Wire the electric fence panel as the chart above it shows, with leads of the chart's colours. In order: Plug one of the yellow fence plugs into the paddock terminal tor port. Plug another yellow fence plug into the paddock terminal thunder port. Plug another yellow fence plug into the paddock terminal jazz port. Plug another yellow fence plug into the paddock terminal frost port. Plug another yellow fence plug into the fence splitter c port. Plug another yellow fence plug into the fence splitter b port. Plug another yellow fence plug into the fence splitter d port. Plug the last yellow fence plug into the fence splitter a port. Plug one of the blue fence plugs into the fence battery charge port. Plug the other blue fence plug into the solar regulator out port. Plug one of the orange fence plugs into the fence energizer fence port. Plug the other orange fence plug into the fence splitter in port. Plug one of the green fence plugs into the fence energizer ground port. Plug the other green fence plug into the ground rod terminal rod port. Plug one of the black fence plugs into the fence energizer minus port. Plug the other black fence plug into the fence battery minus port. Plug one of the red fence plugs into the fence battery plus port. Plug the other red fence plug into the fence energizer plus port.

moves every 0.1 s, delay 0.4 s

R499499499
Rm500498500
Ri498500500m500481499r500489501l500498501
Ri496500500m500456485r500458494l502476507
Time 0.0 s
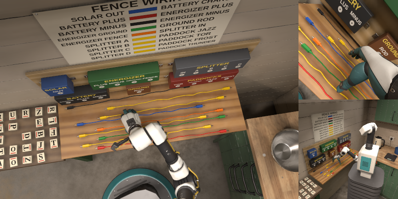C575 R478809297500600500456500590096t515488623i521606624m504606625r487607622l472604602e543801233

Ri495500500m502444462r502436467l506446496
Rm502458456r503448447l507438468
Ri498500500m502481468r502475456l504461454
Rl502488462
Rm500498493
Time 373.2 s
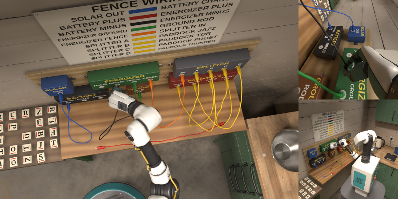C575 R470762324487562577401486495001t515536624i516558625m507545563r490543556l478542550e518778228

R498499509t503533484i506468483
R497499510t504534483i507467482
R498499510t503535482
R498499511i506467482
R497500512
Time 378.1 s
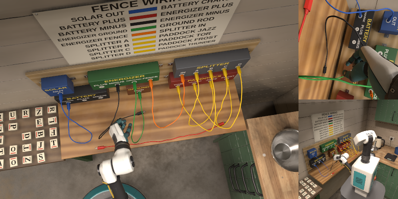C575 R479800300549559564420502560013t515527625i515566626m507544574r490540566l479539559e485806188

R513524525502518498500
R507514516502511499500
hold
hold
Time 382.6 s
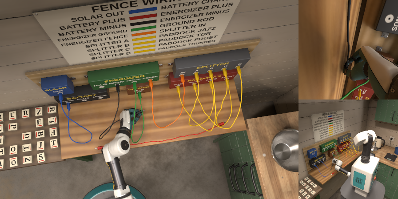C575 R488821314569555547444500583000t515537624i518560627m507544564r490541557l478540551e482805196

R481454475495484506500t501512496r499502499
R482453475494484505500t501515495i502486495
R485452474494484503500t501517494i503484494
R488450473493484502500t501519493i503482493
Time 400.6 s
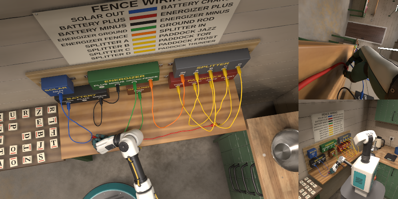C575 R439822283433555550440500420007t515532624i516562625m506545563r490543556l478542550e504799204

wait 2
Ri500501501
R499498500
Ri500500501
R499498499i500499500m500500501r500499501l500499501
Rt500499500i500500499m500498504r500498504l500498503
Rt500498500m500497506r500499503l501498506
Rm500500505r500498506l501499504
Rm500500503r500499504l501498503
Ri500501500m500501506r500499506l501499504
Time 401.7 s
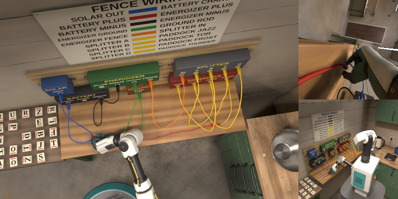C575 R439822283433555550440500420011t515529624i515566626m506545563r490543556l478542551e504799204

R501498499503501498500t501505499i500496499m500500505
R502499499506501497500t501500501i500499501m500500504r500500503
R501503499505501497500t501505499i500495499m500500501
R500506499t500498501i500502501m500500501
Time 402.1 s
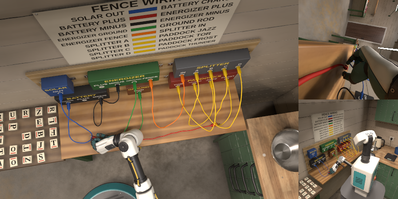C575 R439822283433555550440500420012t514528624i515566625m506543569r490541562l478539556e504799204

R499506499
Rt499502501i500498501
Rt500504500i500498501
R500506500t500506500i500497501
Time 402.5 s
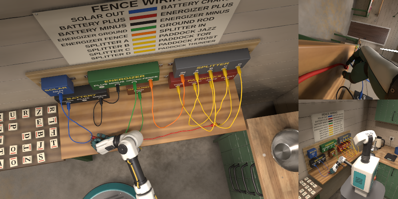C575 R439822283436554555439507421008t515530624i515564625m506543574r490540566l479539559e505800202

Rt500505500i501495500
Rt500501500i501494500
Rt501504498i501494498
Rt501512496i502487496m500500497r500500498l500500498
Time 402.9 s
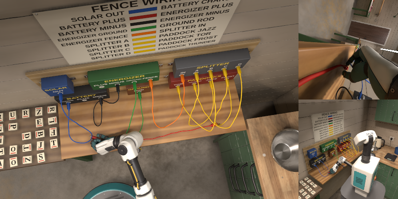C575 R439822283435553555439506421006t515532624i515563626m506543574r490540566l479539559e505800202

Rt502520493i503481492r500500497
Ri504480492m500500497l501500497
Ri504479492m500500497r500500497
Rm500500497r500500497l501501497
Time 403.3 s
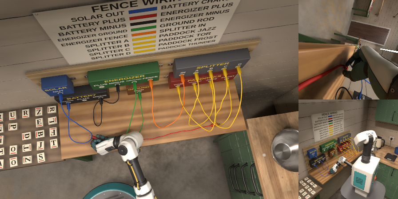C575 R439822282435553555439506421004t515534624i515562626m506543574r490540566l479539559e505800202

Rm500500497
Rm500500497r500500497l500500498
Rm500500497l500500498
R502507504m500500497r500501497l500500498
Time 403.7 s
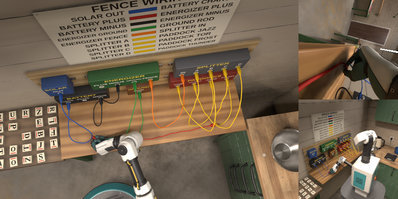C575 R439822282435553555439506421001t515537624i515561626m507544570r490540562l479539556e505800202

R504508506
R505509508m500500497l500501499
R505508508t502516494r499501498l500501499
R504505506
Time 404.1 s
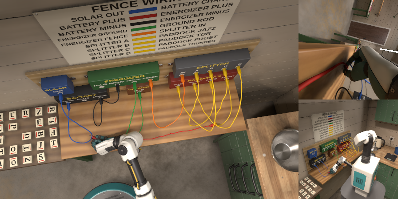C575 R439822282435553555439506421001t515537624i515561626m507544567r490540559l479540553e505800202

R502501505m500501499r500501499l500501499
R501498503
R501495502
R500495500
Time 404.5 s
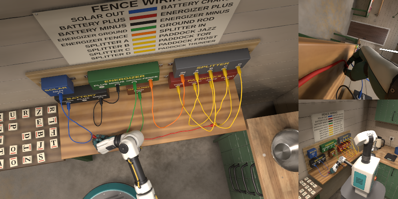C575 R440822284435553554439506421000t515539623i515563626m507544564r490542557l478541552e505799204

Rt500510496i502484494r499501499
Rt499506498i500490497
hold
Rt500508498
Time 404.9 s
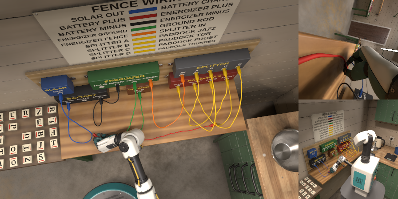C575 R441821285436554554439506421000t516538623i516562626m507545563r490542556l478542551e506799204

hold
hold
R499501499t500507498i501492498
R499503499t500506498i501493498r500500501
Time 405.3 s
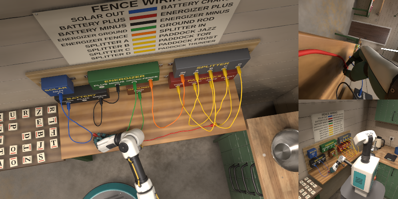C575 R441821285436554555439507421002t516536624i515561626m507545563r490543556l478542551e506799204

R499505499t500505498m500500501l500500501
R500504500i501494498m500500502r500499502
R504504502500500500500l501499502
R508504504t501507498i501493498
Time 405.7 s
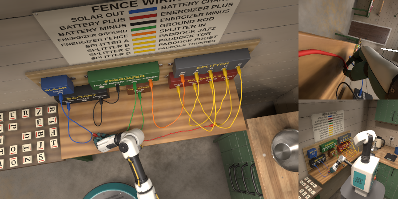C575 R441821285436554555439507421002t516537624i515562626m507545563r490543556l478542551e505799204

R512503505i502490497l501500500
R512503505i502488497m500500499r500501499
R509503503t501506498i502487496l500501499
Rt501507498i502486496r500501498
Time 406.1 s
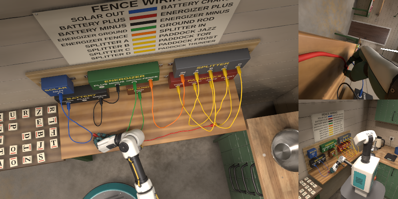C575 R442822286435553555439506421002t515538623i515564626m507545565r490542558l478541553e507799204

Rm500500499l500500499
Rl500500499
hold
hold
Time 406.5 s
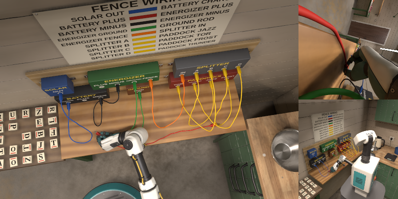C575 R445822287435553555439506421001t515538623i515563626m507545564r490543557l478542552e509797206

R501504502496500500500t501506498i502489497
R501504505492500502500t501505499i502490498
R501504507492500502500t501504499
R501504508494500501500i502490498m499500501r500500501l501500501
R500504509t501503499
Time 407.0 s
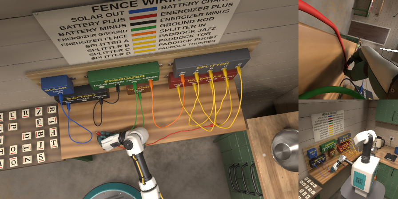C575 R445822287435553554439505421001t515538623i515563626m507545563r490543556l478542551e509797206

R500504509t502502499i502490497
Rm500500501r500500501
Rm500500502l500499501
hold
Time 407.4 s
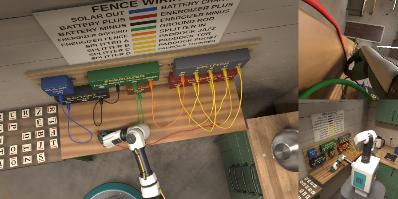C575 R446822290433556549439496421000t514539623i515564626m506545564r490543557l478542551e508795211

Rt502502500i501491498r500499501
hold
hold
R499501502t503506498i502486496m500500501l501500501
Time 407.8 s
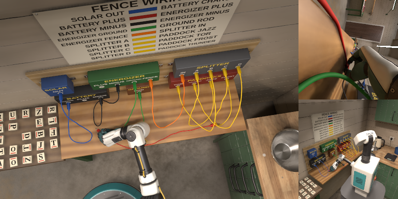C575 R446822291433556549439496421000t514539623i515564626m506544565r490542558l478541553e507795212

R499498502t503513495i503479493l501500500
R499495501t504515494i504477492m500500499r500501499
R499490500499501500500t503516493i504479492m500500498r500501498l500501498
R498479498497507501500t501511496i502486495m500500497
R497467497495513503500t499507498i501492497m500501498r500501498
R497458497494515505500
R497453500495514506500
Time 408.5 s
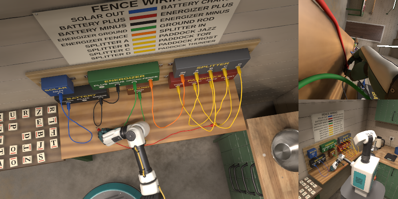C575 R446821292434557549439496421000t517538623i515561626m506544565r490542558l479541553e508795212

R498451505496513506500
R498450508497511507500i501492498
R497451511498510506500
R495452512499509505500t500511496i502490497
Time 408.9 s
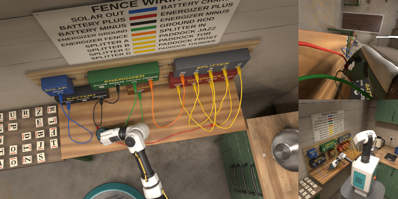C575 R445808291440558556426488434001t517537624i515561625m506545563r490543556l478542551e515794209

R493454514500507504500t500512495i502487496
R491455516501506504500t500508497i501491498
R490457518501505503500
R489459518501504502500
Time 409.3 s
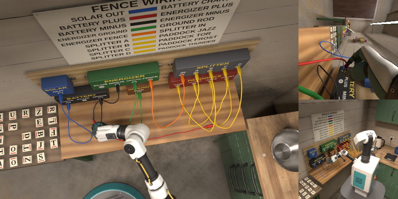C575 R445787296445556562418478447001t516537624i515561626m506545563r490543556l478542551e518790213

R488460519501504501500
R489462518501504501500
R492475511
hold
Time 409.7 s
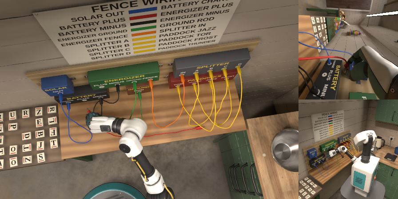C575 R441769303448553567415475454000t516538623i515561626m506545563r490543556l478542551e511787222

hold
hold
hold
hold
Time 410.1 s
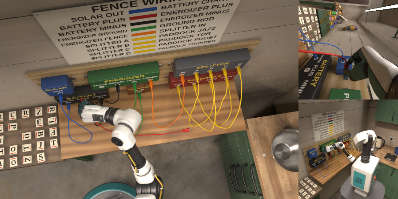C575 R438758309450552569414474457000t516538623i515561626m506545563r490543556l478542551e503784229

R498498498
hold
hold
R500498498
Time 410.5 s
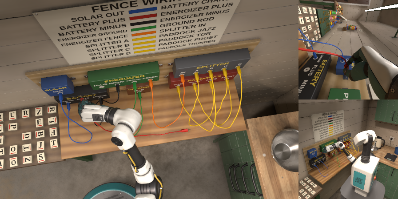C575 R438758309450551570414474457000t516538623i515561626m506545563r490543556l478542551e503784229

hold
R498499499500502500500
R492504500497507502500
R487511502495511504500
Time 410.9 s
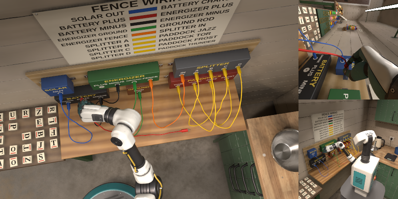C575 R438757309450551570414474457000t516538623i515561626m506545563r490543556l478542551e503784229

R489524502494510506500
R494536501494506507500
R498544501495504507500t499507498
R499543501496504506500
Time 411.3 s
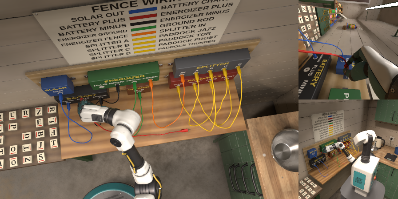C575 R436759310453553571412471463000t516538623i515561626m506545563r490543556l478542551e498788227

R497542500497504505500
R495539499498504503500
R493536499500504501500
R492532499502505500500
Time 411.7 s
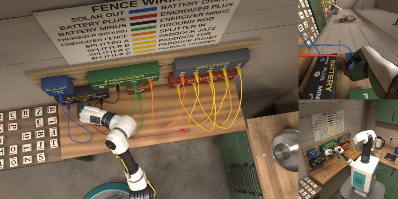C575 R434775311455554571412460474001t516538623i515561626m506545563r490543556l478542551e497795217

R491527501502504499500
R491521503501503499500
R494512503501502499500
hold
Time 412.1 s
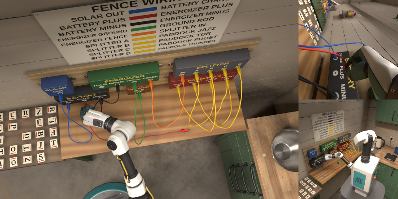C575 R432791311457554572412456480001t516537623i515561626m506545563r490543556l478542551e493799209

R499499499
hold
hold
hold
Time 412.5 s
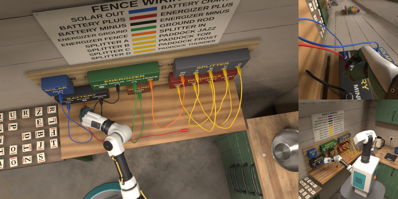C575 R430799312460553575411458483001t516537623i515561626m506545563r490543556l478542551e489801207

hold
hold
hold
hold
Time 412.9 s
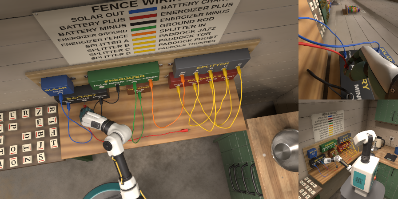C575 R430800312461553575411458483001t516537624i515561626m506545563r490543556l478542551e489801207

Rt500509497
hold
hold
R500498500
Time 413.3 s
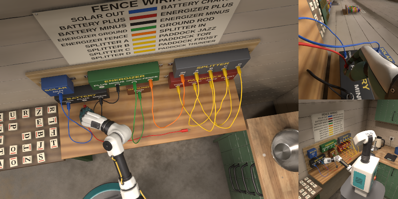C575 R430800312460553575411458483001t516537624i515561626m506545563r490543556l478542551e489801207

R501497502
R500497504
R499498504
R498499503
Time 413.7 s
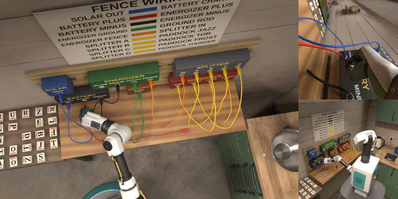C575 R430800312460553575411458483001t516538623i515561626m506545563r490543556l478542551e489800207

R498498503
R498498503
R499498503
R499499503
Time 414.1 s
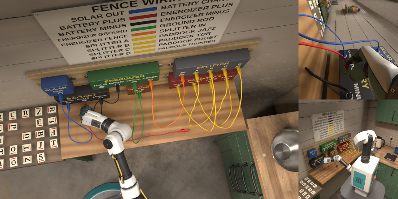C575 R430799314460553575411458483001t516538623i515561626m506545563r490543556l478542551e489800209

R499498503500500500500i502490497
Rt499511496i502488496
Rt499513495i502486495
Rt500515494i503485495
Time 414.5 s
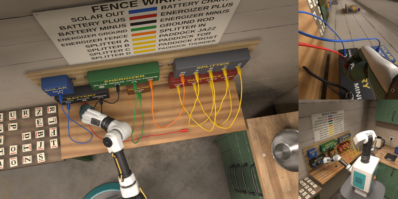C575 R429799316460553575411458483000t516538623i515561626m506545563r490543556l478542551e488799211

Rt500517493i503483494
Rt500518493i503481493
hold
R499498502t501521491i503477491
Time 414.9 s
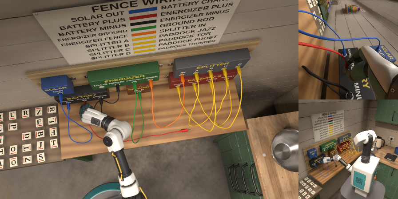C575 R429799316460553575411458483000t516538623i515561626m506545563r490543556l478542551e488799211

R498499505t503532483i506467483
R498499509t503533482i507465482
R497499510
R498498510i507464481
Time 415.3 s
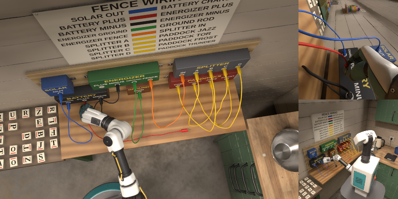C575 R429799316460553575411458483000t516539623i515561626m506545563r490543556l478542551e488799211

R498498511
R498499512
R498499512t502530484i507463480
hold
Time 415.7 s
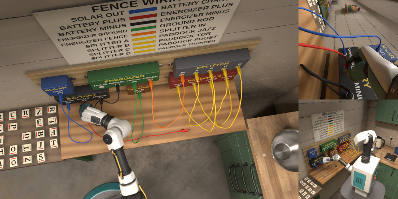C575 R429799318460553575411458482000t517540623i516561626m506545563r490543556l478542551e487798213

hold
hold
hold
R499499504t501528486i506466482
